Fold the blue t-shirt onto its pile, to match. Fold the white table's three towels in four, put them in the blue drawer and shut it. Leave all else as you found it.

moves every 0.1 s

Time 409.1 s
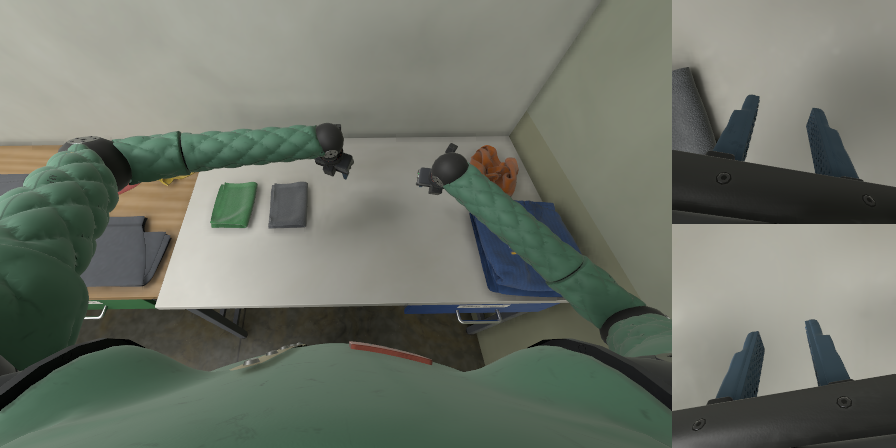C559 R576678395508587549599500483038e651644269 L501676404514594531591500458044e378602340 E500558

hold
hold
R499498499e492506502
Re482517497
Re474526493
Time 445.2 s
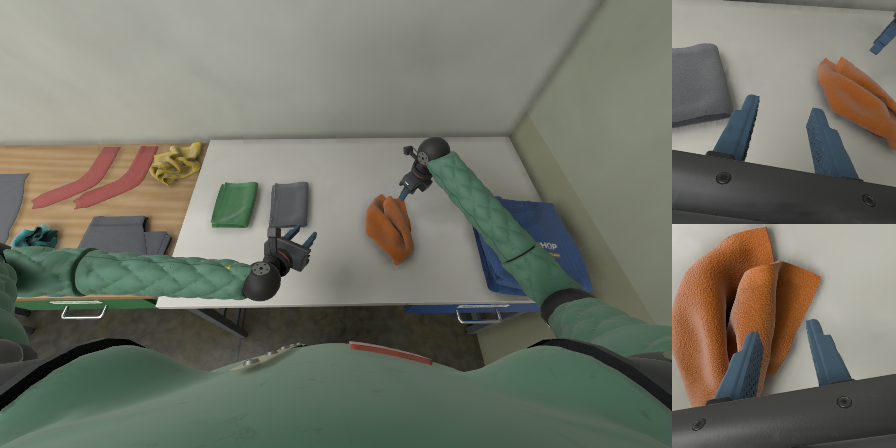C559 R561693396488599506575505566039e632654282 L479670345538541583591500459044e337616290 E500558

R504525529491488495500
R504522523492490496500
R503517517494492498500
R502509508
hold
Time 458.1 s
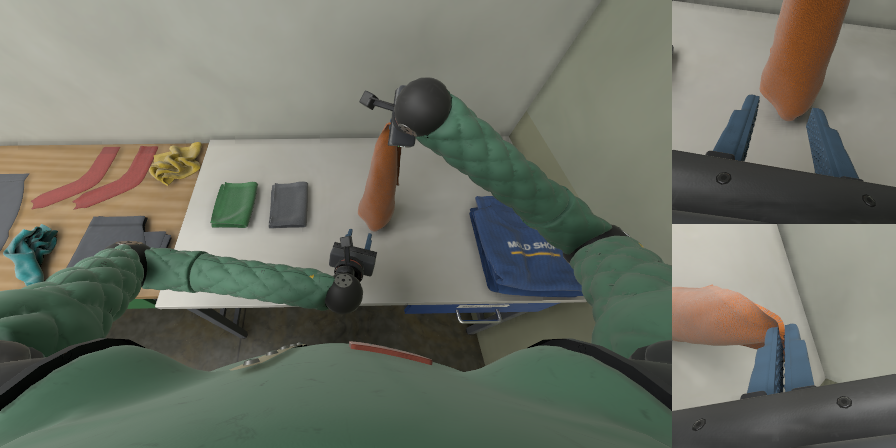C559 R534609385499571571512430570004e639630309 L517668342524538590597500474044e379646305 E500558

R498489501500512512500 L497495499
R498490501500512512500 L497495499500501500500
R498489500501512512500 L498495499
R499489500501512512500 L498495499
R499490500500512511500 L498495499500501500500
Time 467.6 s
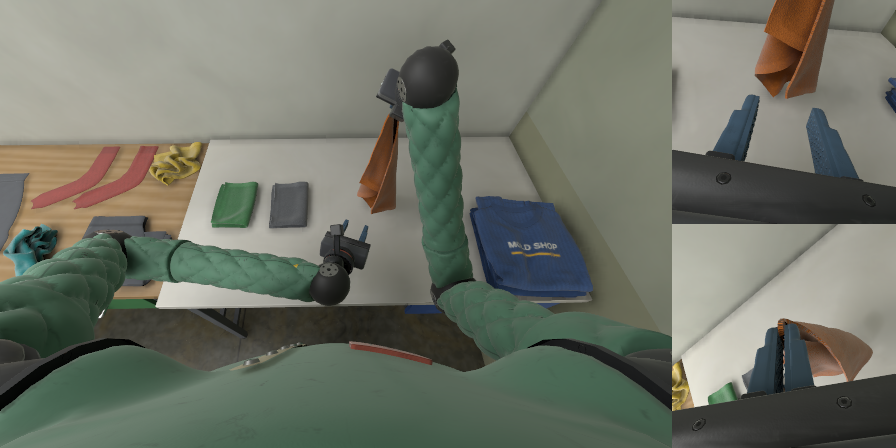C559 R534600389499570571591530472004e575668298 L514657342531537588594500467044e373639309 E500558

hold
hold
hold
R501501498500500499500 L499500503500502500500
R501503498499499499500 L497502507500505500500
R501505499499498498500 L494505512500508500500
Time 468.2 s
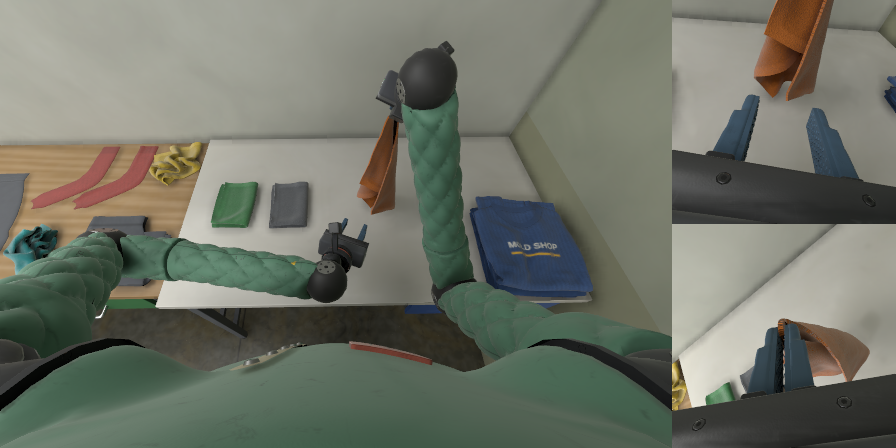C559 R534601389499570571592529472004e576668297 L513658344534537586593500464044e370637309 E500558

R501507499500498498500 L492507516500510500500e474473505
R501508499500498497500 L490508519500511500500e472469505
R501508498500497497500 L491508518500511500500e474471504
R502508498500497498500 L491508517500512500500e477473502
R502509498500497498500 L492508517500512501500e479474502
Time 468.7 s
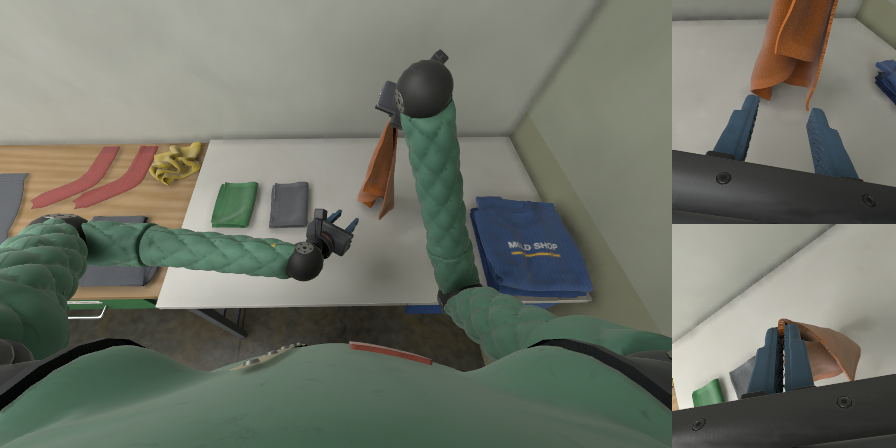C559 R535605389499571571594524476004e580669294 L508663354550537578584500446044e357623310 E500558

R502508499500498497500 L491508517500511501500e482475502
R502508499500498497500 L491507518500511500500e484476502
R502508498500497497500 L491508518500511500500e485478502
R501508498500497498500 L491508517500511500500e487480502
R501506499500498498500 L493506513500509500500
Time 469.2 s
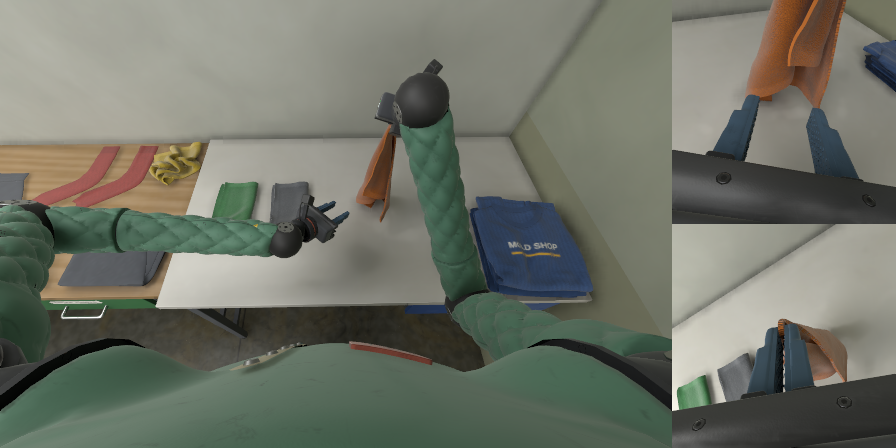C559 R535610389500571570596520481004e584670290 L503667363564537567572500431044e349612310 E500558

R501504499 L495504509500507500500
R501501498500499499500 L498501504
hold
hold
R502499499
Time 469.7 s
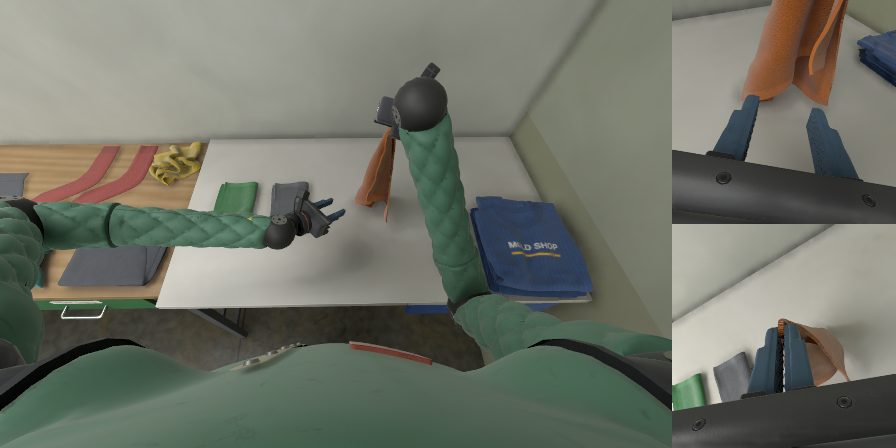C559 R535612389500571570597518482004e585670289 L501669366568537563568500426044e347609309 E500558

hold
hold
hold
R502499498
hold
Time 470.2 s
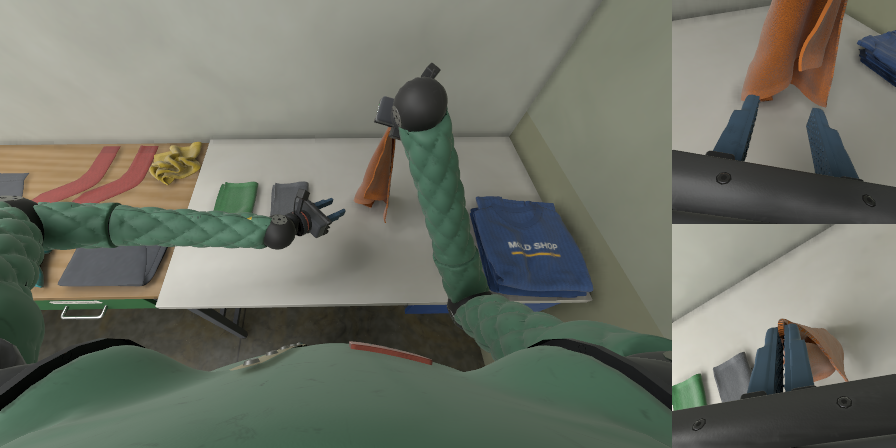C559 R535612389500571570597518482004e586671289 L501669366568537563568500426044e347609309 E500558

hold
R501498499
hold
hold
hold
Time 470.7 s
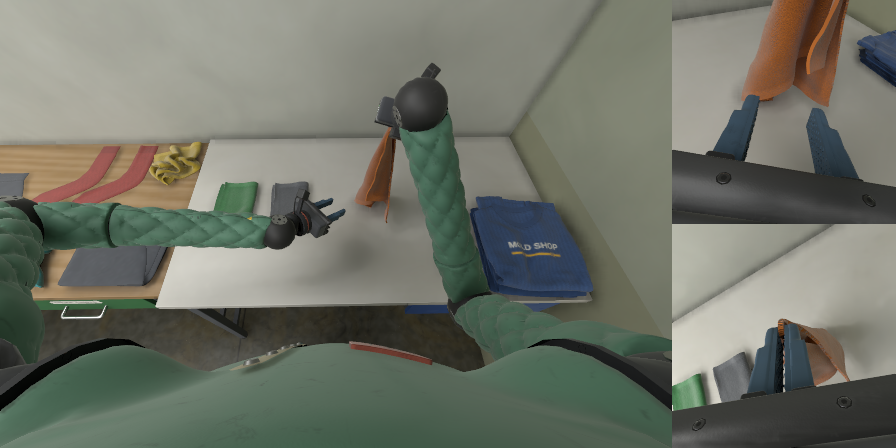C559 R535612389500571570597518482004e586671289 L501669366568537563568500426044e347609309 E500558

hold
hold
hold
hold
hold
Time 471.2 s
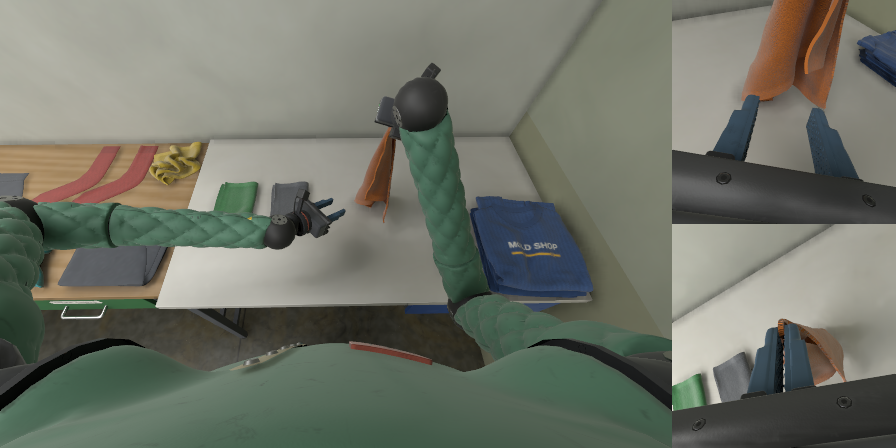C559 R535612389500571570597518482004e586671289 L501669366568537563568500426044e347609309 E500558

hold
hold
hold
hold
hold
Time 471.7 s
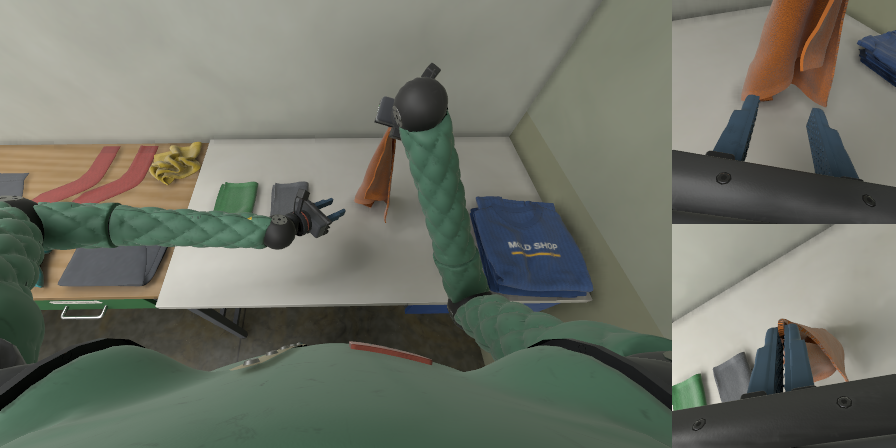C559 R535612389500571570597518482004e586670289 L501669366568537563568500426044e347609309 E500558

hold
hold
hold
hold
hold
L506499502500503500500
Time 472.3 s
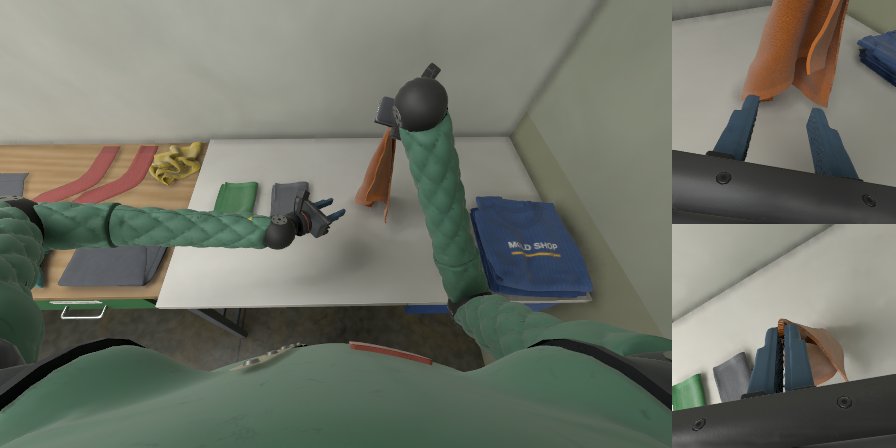C559 R535612389500571570597518482004e586671289 L501669366568537563568500426044e347609309 E500558

L512499504500506500500
L518499507501509500500
L522499509501512499497
L524499510501513499500
L524500509500513499500e518492523
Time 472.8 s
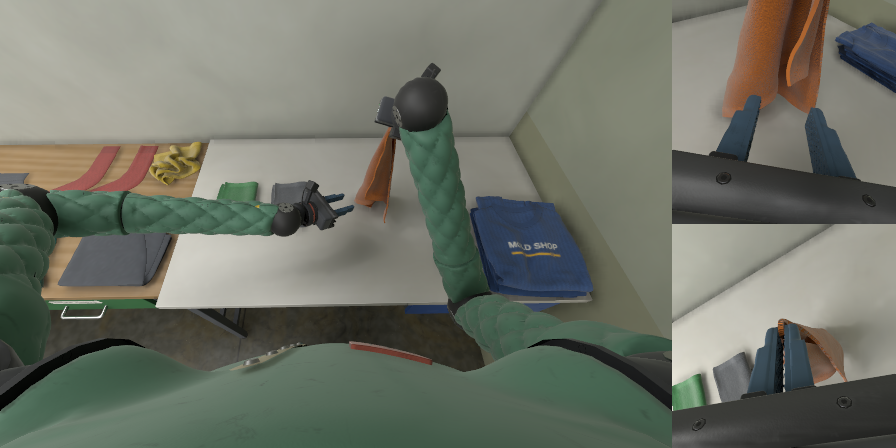C559 R535612389500571570597518482004e586670289 L510669370578536551554500416041e352607316 E500558

L524500507500514499500
L524500507501513499500
L524501507501509500500
L524503508500504500497
L523505508
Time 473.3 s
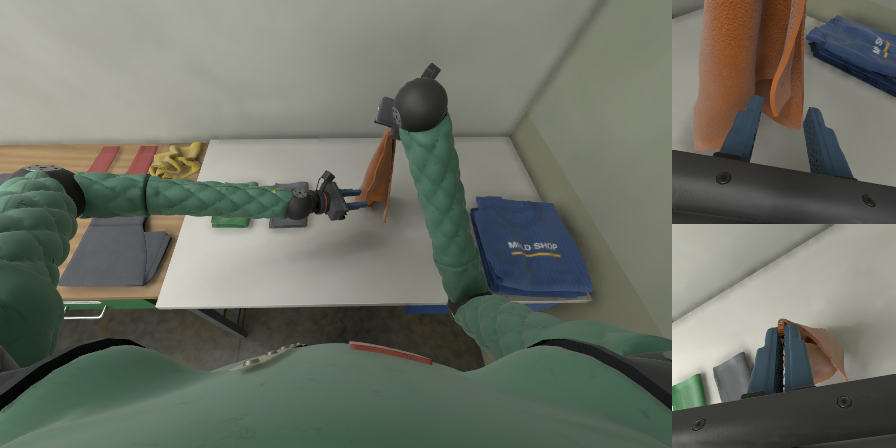C559 R535612388500571570597518482004e585671289 L522670375587534536538500408038e361606325 E500558

L522508507
L517507506
L513505503
L506502501
hold
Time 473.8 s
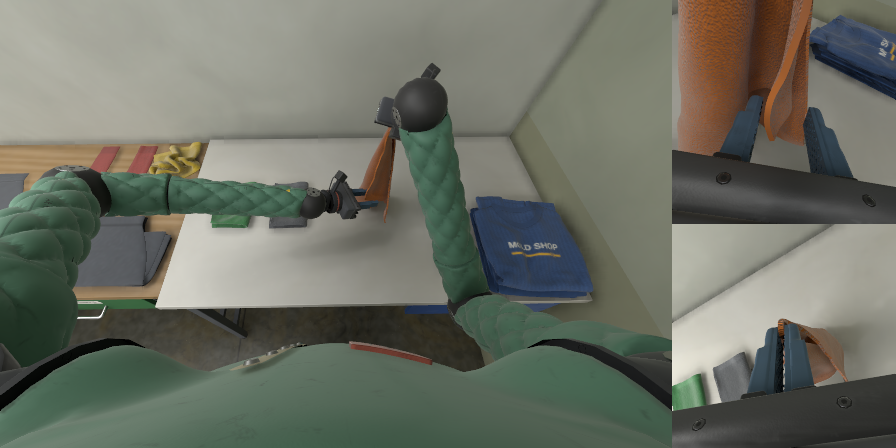C559 R535612388500571570597518482004e585671289 L530674378587534536538500408038e368610329 E500558

hold
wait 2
L501499499500500500484
hold
hold
L501498499
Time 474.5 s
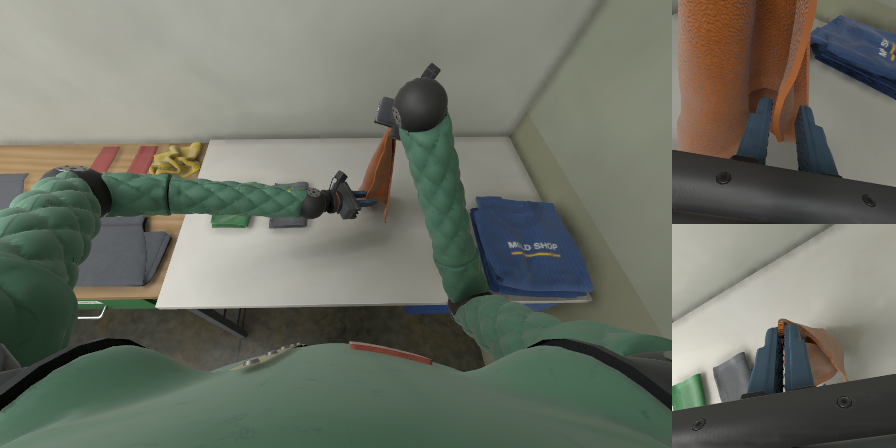C559 R535612388500571570597518482004e585671289 L530674378587534536538500408022e368610329 E500558

L501498499501500500488
hold
L501499498500500501497
hold
L501498499500500500505
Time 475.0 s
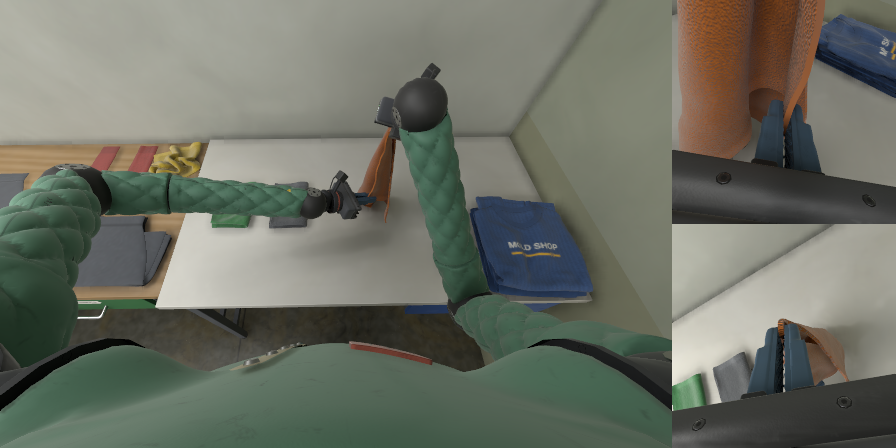C559 R535612388500571570597518482004e585671289 L530674378587535536538500408004e368609330 E500558

hold
hold
hold
L501499499500500500495
hold
hold
